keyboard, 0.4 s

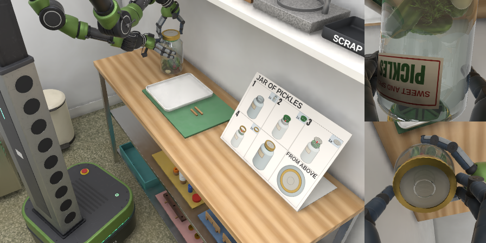R -61 727 1584, -1 100 -1, -93 -2 -36, 89, tips 0 -53 145, 12 53 146, -12 53 147. L -65 811 1584, 90 41 14, -15 0 99, 113, tips 0 64 146, 12 -65 147, -12 -66 147. Base. Camera 934, 0 63 78, 100 1 0

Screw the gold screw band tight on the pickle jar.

R> d1 f1 q10 x20 thumb 0 22 -3 index 0 -14 -1 middle 0 -14 -1 L> x15
